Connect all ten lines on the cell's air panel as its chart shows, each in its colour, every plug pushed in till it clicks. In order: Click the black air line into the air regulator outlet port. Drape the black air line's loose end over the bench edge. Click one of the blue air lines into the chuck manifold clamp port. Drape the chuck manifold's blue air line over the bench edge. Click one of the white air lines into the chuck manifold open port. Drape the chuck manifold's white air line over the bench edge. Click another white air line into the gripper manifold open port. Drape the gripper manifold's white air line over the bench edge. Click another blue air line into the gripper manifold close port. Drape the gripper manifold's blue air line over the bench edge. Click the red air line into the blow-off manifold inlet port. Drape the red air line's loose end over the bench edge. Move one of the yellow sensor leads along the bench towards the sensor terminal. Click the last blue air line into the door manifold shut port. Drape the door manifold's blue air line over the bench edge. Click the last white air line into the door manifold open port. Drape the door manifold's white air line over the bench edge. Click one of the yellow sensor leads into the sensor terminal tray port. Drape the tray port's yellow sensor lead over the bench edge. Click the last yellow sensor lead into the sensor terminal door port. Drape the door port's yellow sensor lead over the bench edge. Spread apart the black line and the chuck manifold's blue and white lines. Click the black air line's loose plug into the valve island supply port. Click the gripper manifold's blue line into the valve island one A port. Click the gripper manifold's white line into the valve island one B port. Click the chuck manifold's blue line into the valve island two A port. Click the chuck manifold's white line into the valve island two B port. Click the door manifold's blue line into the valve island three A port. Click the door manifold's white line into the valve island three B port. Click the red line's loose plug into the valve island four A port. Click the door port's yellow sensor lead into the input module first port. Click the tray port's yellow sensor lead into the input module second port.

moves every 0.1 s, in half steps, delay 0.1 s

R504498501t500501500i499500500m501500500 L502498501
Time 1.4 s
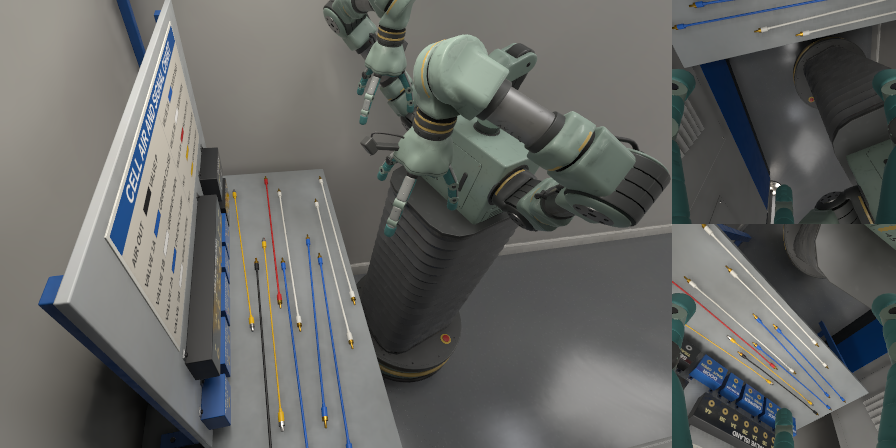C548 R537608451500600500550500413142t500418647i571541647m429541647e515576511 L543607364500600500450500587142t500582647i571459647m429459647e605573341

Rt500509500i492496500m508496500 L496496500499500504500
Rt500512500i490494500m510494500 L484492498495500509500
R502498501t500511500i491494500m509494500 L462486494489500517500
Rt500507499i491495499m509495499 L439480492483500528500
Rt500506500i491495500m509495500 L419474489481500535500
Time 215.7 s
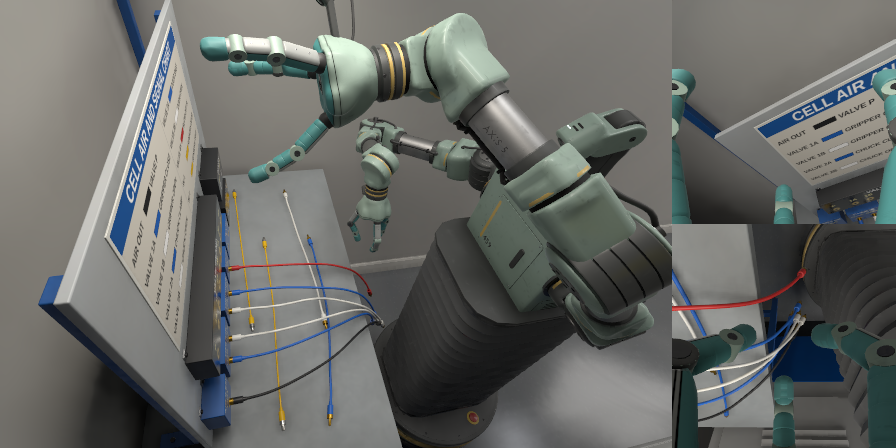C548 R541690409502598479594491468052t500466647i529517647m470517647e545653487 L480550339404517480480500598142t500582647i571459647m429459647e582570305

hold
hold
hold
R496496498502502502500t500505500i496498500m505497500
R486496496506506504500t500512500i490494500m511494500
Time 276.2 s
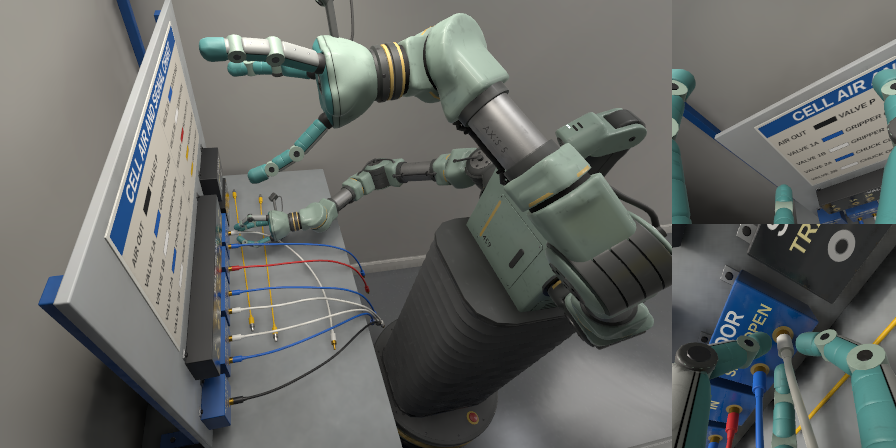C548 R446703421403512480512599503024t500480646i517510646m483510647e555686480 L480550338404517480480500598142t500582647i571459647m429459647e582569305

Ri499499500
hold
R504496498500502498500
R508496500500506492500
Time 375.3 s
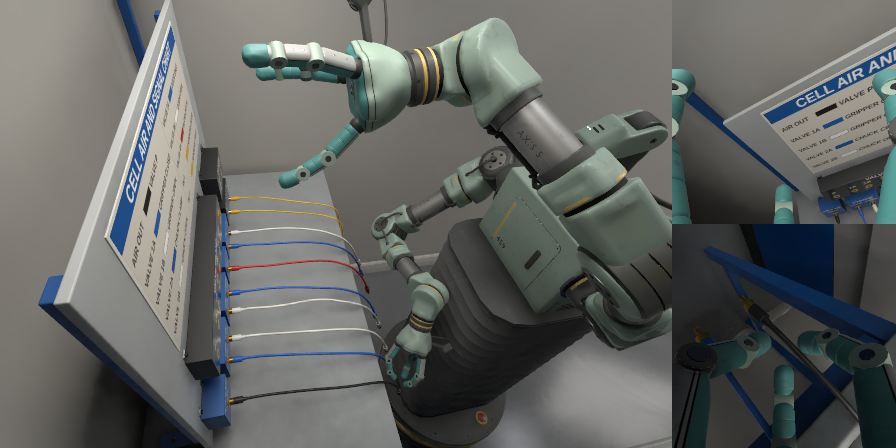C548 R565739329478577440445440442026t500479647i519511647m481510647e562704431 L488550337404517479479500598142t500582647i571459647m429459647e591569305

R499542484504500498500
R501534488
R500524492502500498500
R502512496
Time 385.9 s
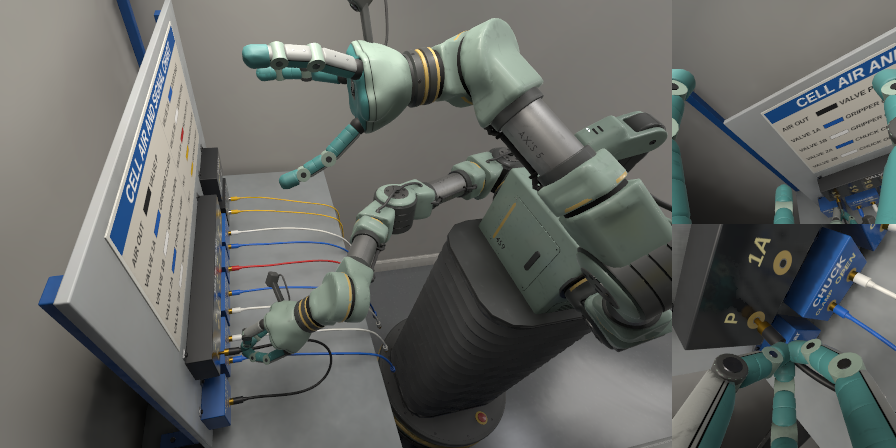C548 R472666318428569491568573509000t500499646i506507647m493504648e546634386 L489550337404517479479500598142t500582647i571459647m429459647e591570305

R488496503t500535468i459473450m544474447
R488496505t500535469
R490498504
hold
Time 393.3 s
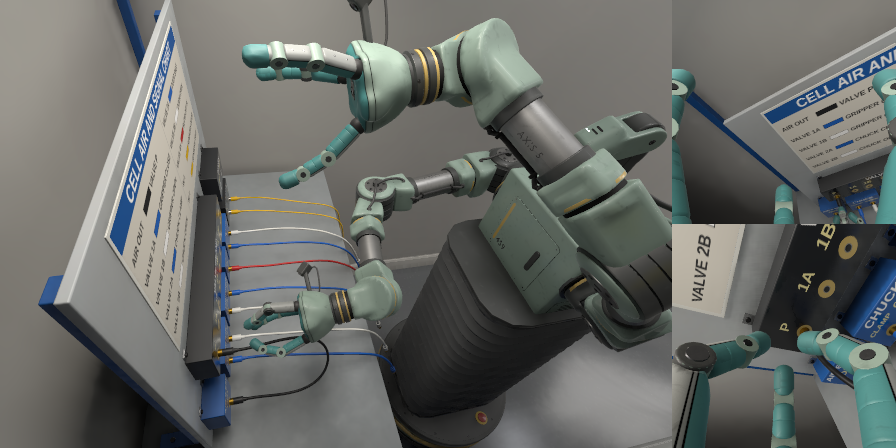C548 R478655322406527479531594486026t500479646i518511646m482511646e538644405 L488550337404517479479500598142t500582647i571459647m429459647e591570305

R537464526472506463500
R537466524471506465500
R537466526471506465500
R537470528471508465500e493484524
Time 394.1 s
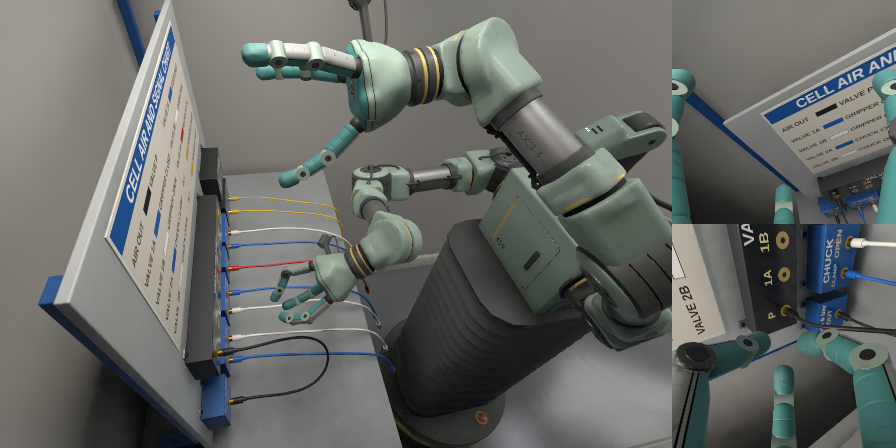C548 R491647333421556474561564453026t500479646i518511646m482511646e536641412 L488550337404517479479500598142t500582647i571459647m429459647e591569305

R552520560483530469500
R551522564485532469500
R551522564485534469500
R551524566485534469500
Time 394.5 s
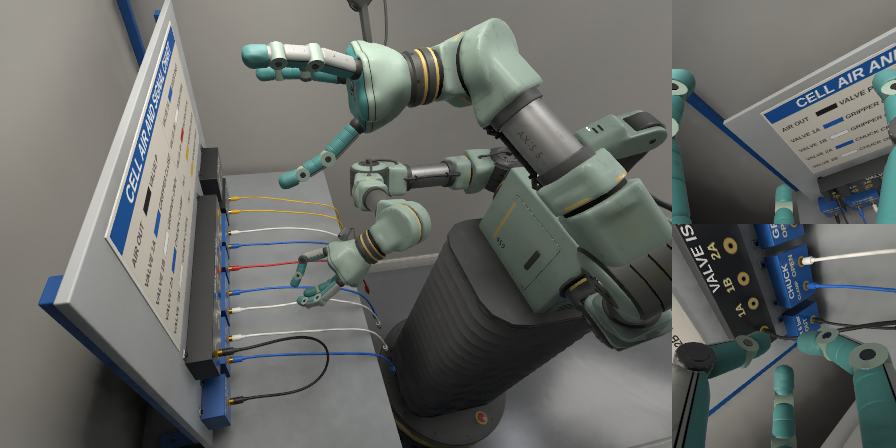C548 R500652343429568481561547436026t500479646i518511646m482511646e535639418 L488550337404517479479500598142t500582647i571459647m429459647e591570305

R553524566485534469500
R551524566485534469500
R551524566485534469500
R551526566485534469500
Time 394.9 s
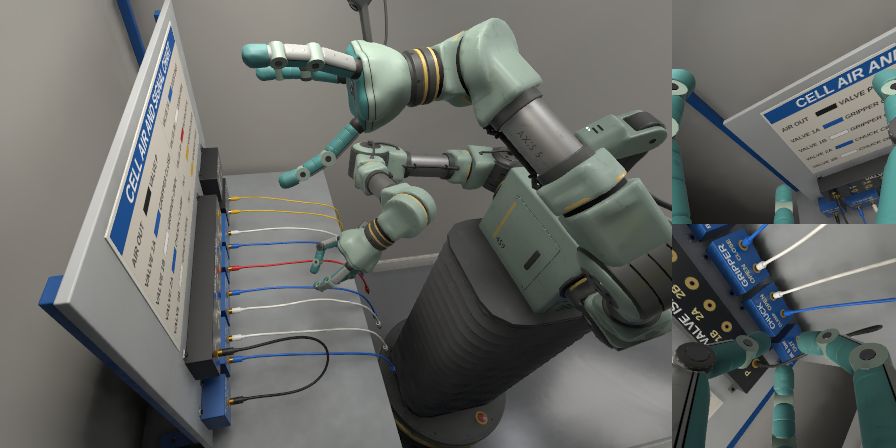C548 R509657355439578488553530421026t500479646i518511646m482511646e534631428 L488550337404517479479500598142t500582647i571459647m429459647e591570305

R551528564483532469500
R550534560481530469500
R548542556479530469500e501520560
R544554552477528471500e501544564
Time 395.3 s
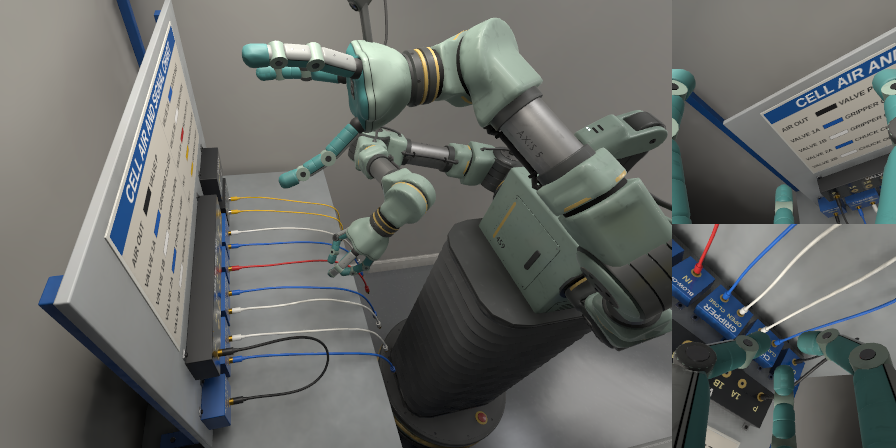C548 R517663366451587489541512410026t500479646i518511646m482511646e534628439 L488550337404517479479500598142t500582647i571459647m429459647e591570305

R544562548473528471500e503566566
R542566544471526473500
R542570544471526473500
R542572542471526475500
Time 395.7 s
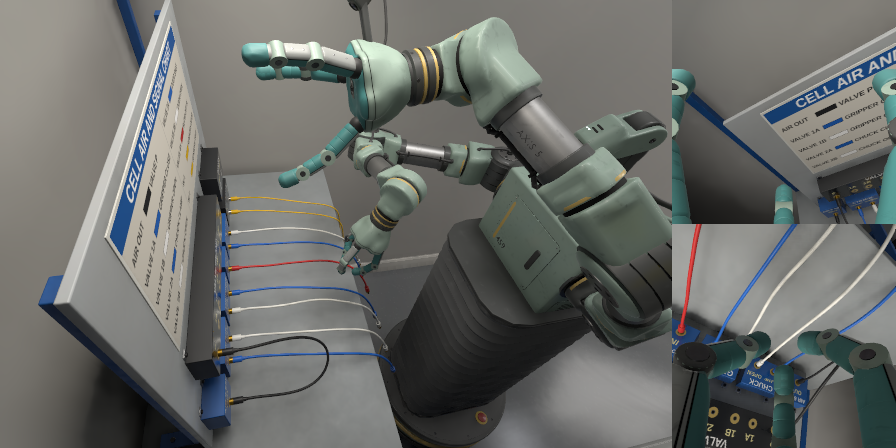C548 R525675373464591481526490404026t500479646i518511646m482511646e535640451 L488550337404517479479500598142t500582647i571459647m429459647e591570305

R542572544471526475500
R542570542469526475500
R542570544469526475500
R542570542469526475500e557600582
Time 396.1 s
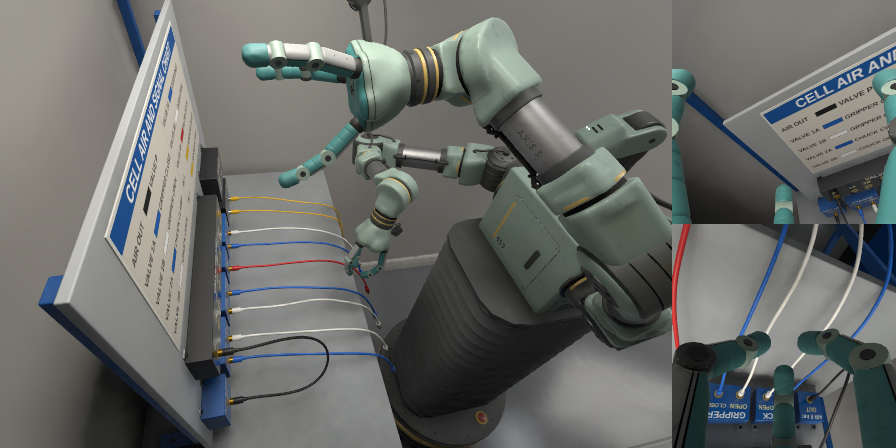C548 R532688381474591469508470405026t500479646i518511646m482511646e541654465 L488550337404517479479500598142t500582647i571459647m429459647e591570305

R542572544471526475500e567598581
R544572542471526475500
R544572542471526475500
R544572542469526475500
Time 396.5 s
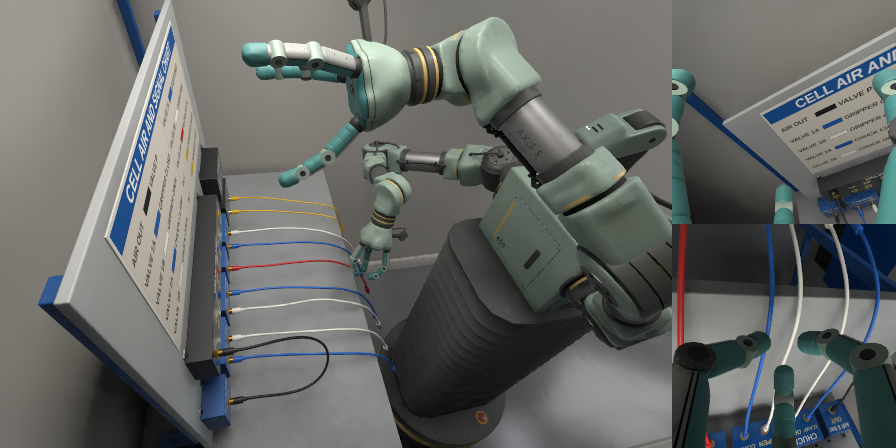C548 R539700388482588456487454412026t500479646i518511646m482511646e554670480 L488550337404517479479500598142t500582647i571459647m429459647e591569305

R542572542469526475500
R542572540471526475500
R541572536473526477500
R537574524477526481500
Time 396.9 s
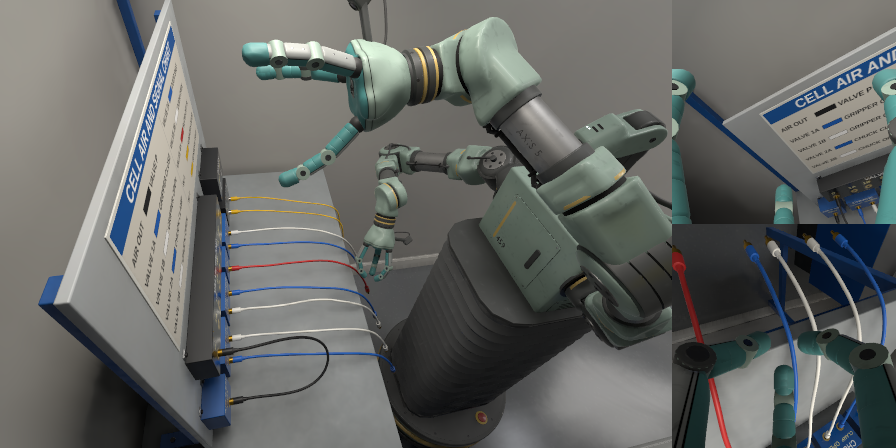C548 R546713395487582444466443425026t500479646i518511646m482511646e571680494 L488550338404517479479500598142t500582647i571459647m429459647e591570305

R532574509481524485500e581550529
R528574489484524489500
R523574477490524494500
R519566469494522498500
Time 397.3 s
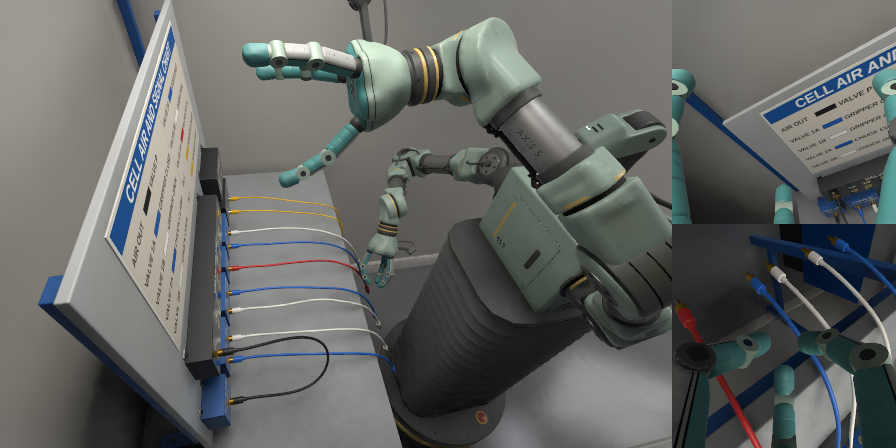C548 R551726394485576437451439438026t500479646i518511646m482511646e584689497 L488550337404517479479500598142t500582647i571459647m429459647e591570305

R515556471496518500500
R513540477498514500500
R509528484
R504514490500504500500
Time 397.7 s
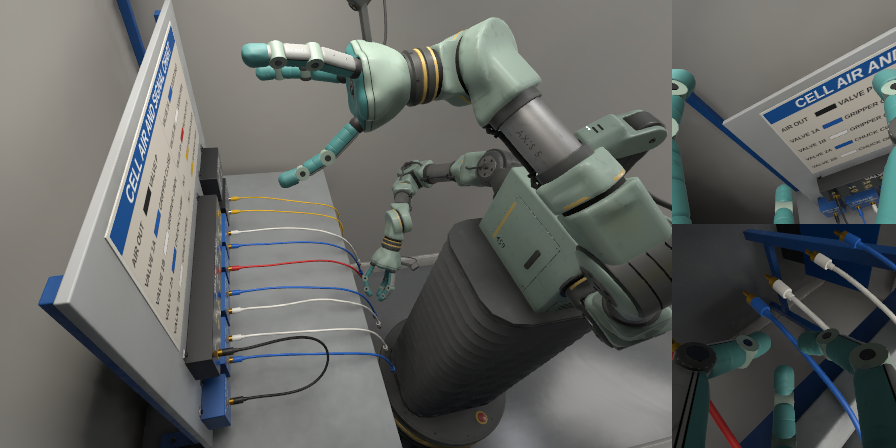C548 R553735390479575438445438443026t500479646i518511646m482511646e589698492 L488550337404517479479500598142t500582647i571459647m429459647e591570305

R502506496500502500500
R502498498
hold
hold
hold
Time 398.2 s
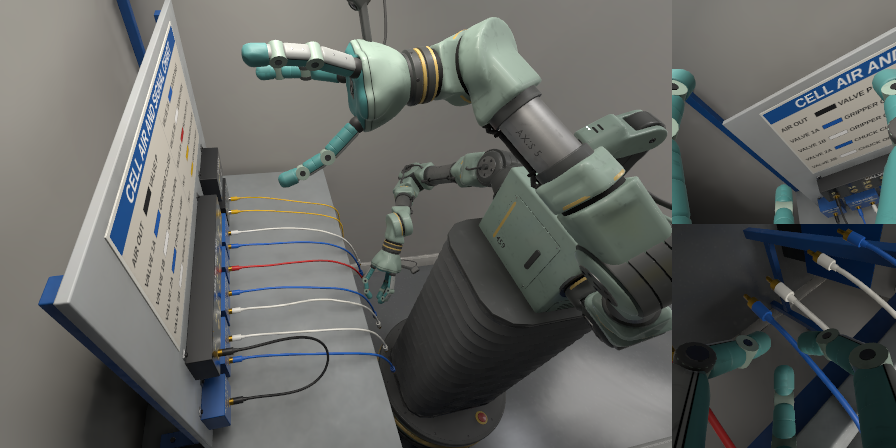C548 R553736390479575438445438444026t500479646i518511646m482511646e590698492 L488550338404517479479500598142t500582647i571459647m429459647e591570305

hold
R502498496
R500498494
hold
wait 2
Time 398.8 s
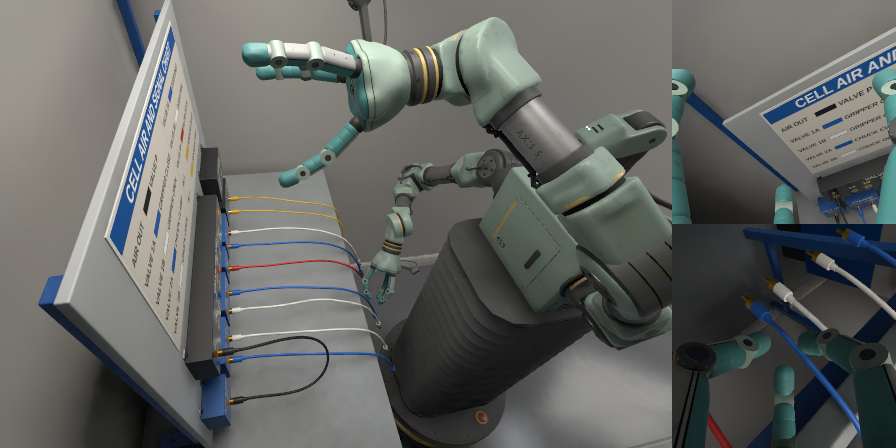C548 R553736389479575438445438444026t500479646i518511646m482511646e590699491 L488550337404517479479500598142t500582647i571459647m429459647e591570305

R502506494
R502518490500500502500
R503536482
R503546478
R503544480500500502500
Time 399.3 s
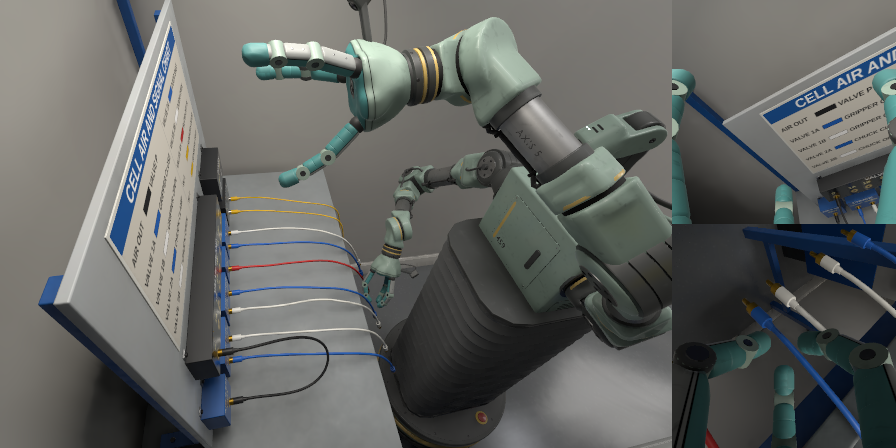C548 R553741387478575438445438444026t500479646i518511646m482511646e591702489 L488550337404517479479500598142t500582647i571459647m429459647e591570305

R503534484
R502518490
hold
hold
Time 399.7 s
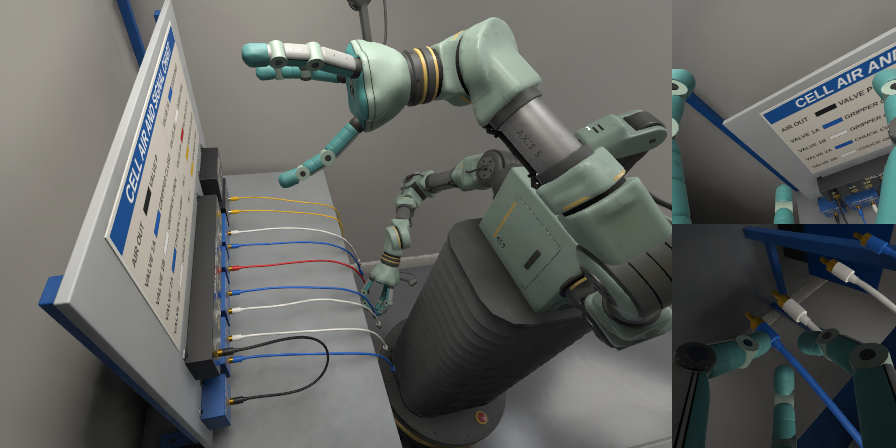C548 R553746385478575437446437444026t500479646i518511646m482511646e593705486 L488550337404517479479500598142t500582647i571459647m429459647e591570305

Rt500504500i497498500m503498500
Rt500505500m504498500
Rt500505500i496498500m504498500
Rt500505500i496498500m504498500
Rt500505500i496498500m504498500
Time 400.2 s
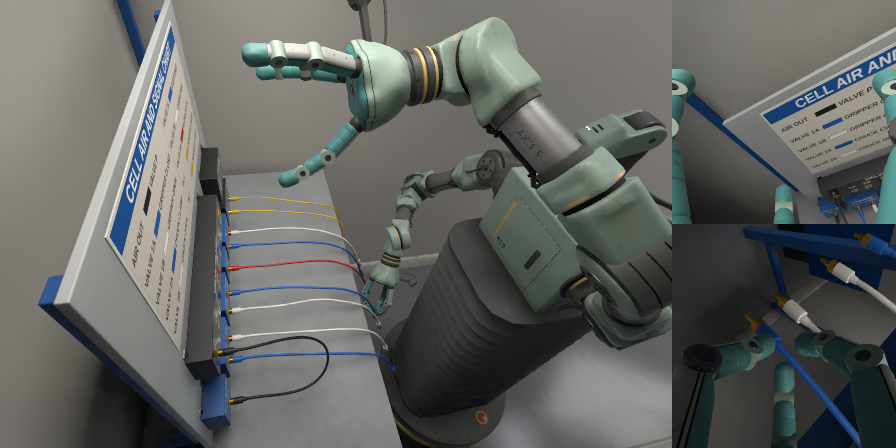C548 R553746385478575438446437444018t500484646i515509646m485509646e593705486 L488550337404517479479500598142t500582647i571459647m429459647e591570305

Rt500505500i496498500m504498500
Rt500505500i496498500m504497500
Rt500505500i496498500m504497500
Rt500505500i496498500m504497500
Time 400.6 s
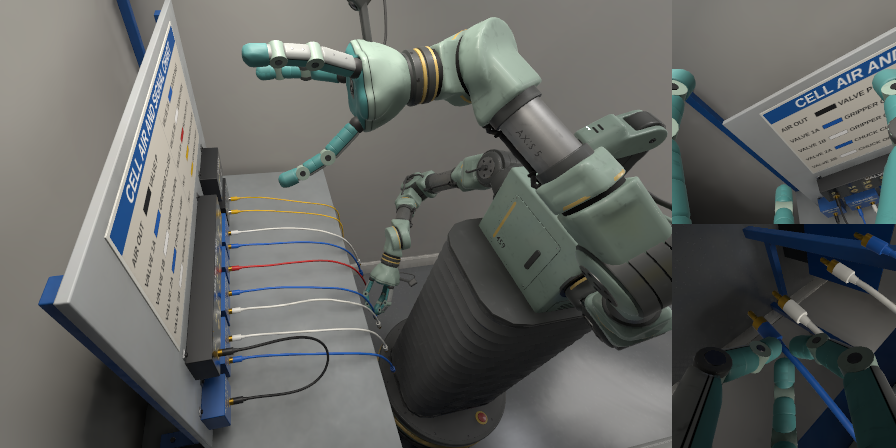C548 R553746385478575438446437444007t500491647i511506647m490506647e593705486 L488550337404517479479500598142t500582647i571459647m429459647e591570305

Rt500505500i495497500m505497500
Rt500505500i495497499m506497499
Rt500506500i493497499m507496499
Ri492496498m504498498
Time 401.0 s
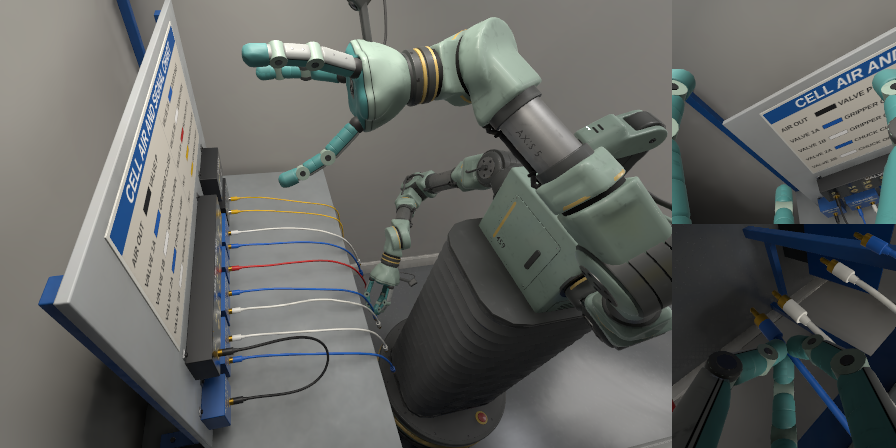C548 R553746385478575438446437444002t500495648i510505648m491505649e593705486 L488550337404517479479500598142t500582647i571459647m429459647e591570305

Rt500509495i487493493m513492492
Rt500524483i469482475m532482474
Rt500535471i458476455m543475454
Rt500538466i456474447m544475447
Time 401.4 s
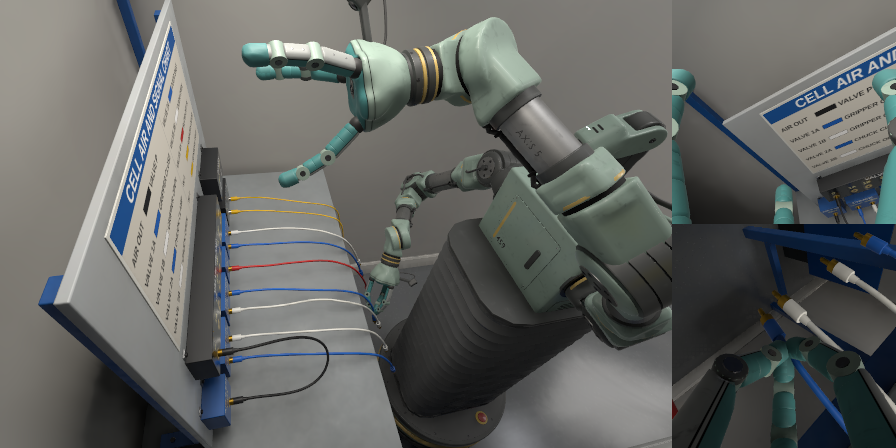C548 R553746385478575438446437444000t500497647i507505648m493504648e593705486 L488550337404517479479500598142t500582647i571459647m429459647e591570305

Ri457474448m544475448
Rt500537467
hold
R502490498500498502500
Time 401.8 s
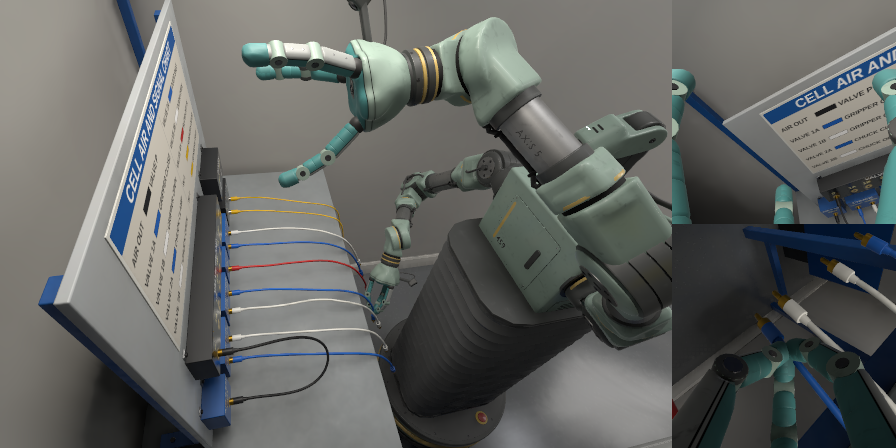C548 R553746385478575438446437444000t500498647i507505648m493504648e593705486 L488550337404517479479500598142t500582647i571459647m429459647e591570305

R504478500502498504500
R504458500506494506500
R506440498508490506500
R502426496510484508500
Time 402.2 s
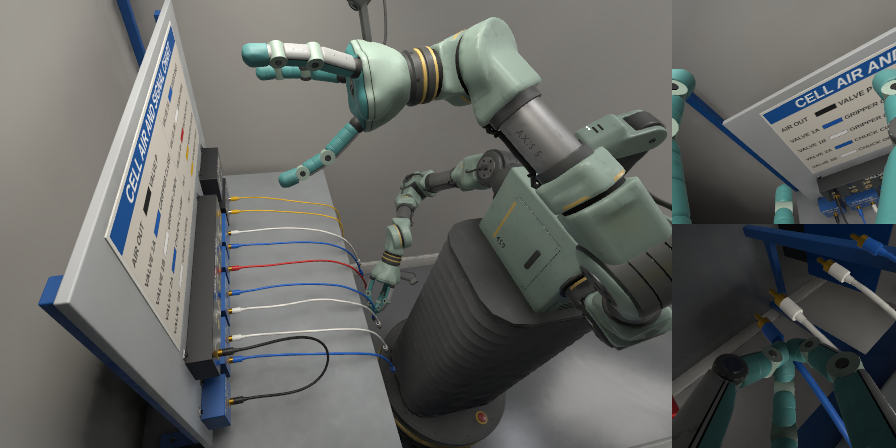C548 R553742385477576438448437442000t500498647i507505648m493504648e590703487 L488550337404517479479500598142t500582647i571459647m429459647e591570305

R500418494512478510500
R496420492514472511500
R492426490513466513500
R489432488513462513500
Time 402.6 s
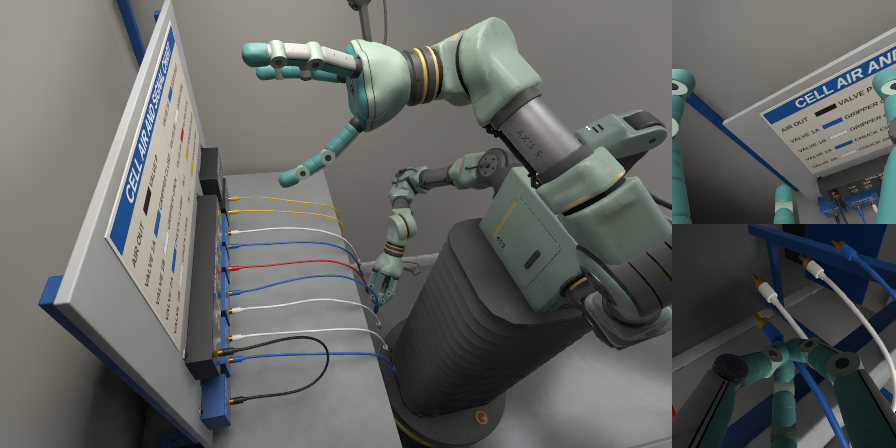C548 R553729384481578441460439431000t500498647i507505648m493504648e578697485 L488550337404517479479500598142t500582647i571459647m429459647e591570305

R485436485513458513500
R485438485515456513500e425450469
R485440483515456513500
R485438483515456513500
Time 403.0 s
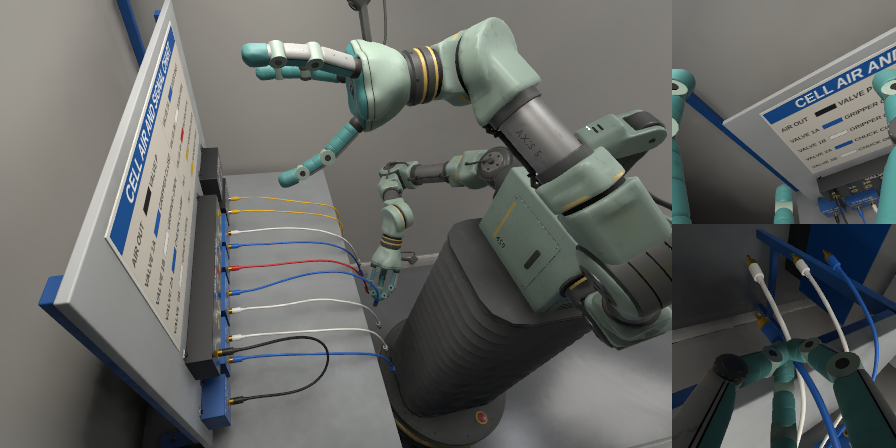C548 R550718382489582444484443419000t500498647i506505648m493504648e565688481 L488550338404517479479500598142t500582647i571459647m429459647e591570305

R483438483513458513500
R483438485513458513500
R485440483515458513500
R483438481515458515500
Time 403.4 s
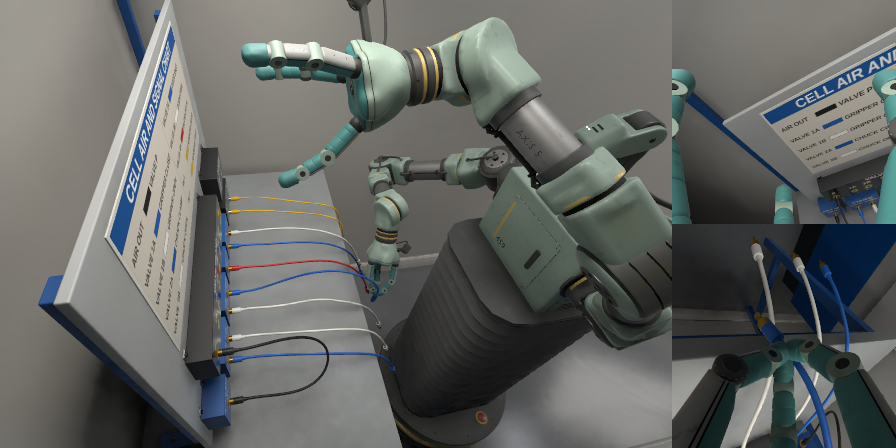C548 R547708380496586449510450414000t500498647i506506648m493504648e554678475 L488550337404517479479500598142t500582647i571459647m429459647e591570305

R481436479517460519500
R475434475517464523500
R471432471519468527500e447432438
R465430469519474531500e453436434
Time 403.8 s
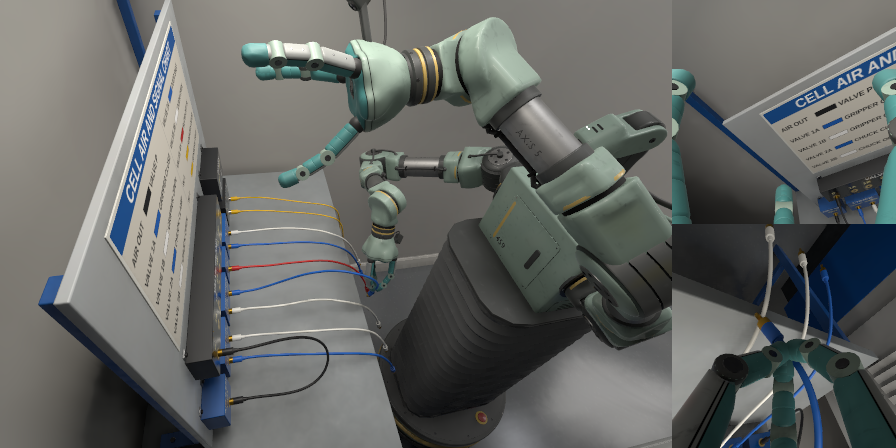C548 R543698376497591458535461415000t500498647i506506648m493503648e544666466 L488550337404517479479500598142t500582647i571459647m429459647e591570305

R463430464519476535500e457432432
R461428464518476537500
R462428462518476537500
R461428464518476537500
